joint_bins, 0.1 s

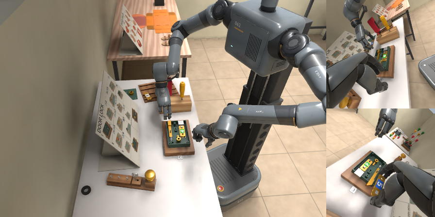R joints 25 54 -51 116 61 -56 -15, 469 -110 123, -5 -8 -100, 36 93 -10, 71, tips 18 4 123, 28 91 124, 6 91 125, -13 41 62. L joints 47 80 -78 126 88 -30 -34, 426 165 143, 1 0 -100, -19 98 0, 34, tips 17 -22 124, 26 -72 124, 6 -72 125, -13 -40 66. Torso joints 851. Base. Camera 905 698 1005, -33 -65 -69, -89 47 -1

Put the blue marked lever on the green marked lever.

129 116 120 127 111 124 141 149 128 128 128 128 128 128 128 128 128 128 128 128 128 128 128 128 128 128 128 89 128 128 128 128 128 128 128 128 128 128 128 128 128 128 128 128
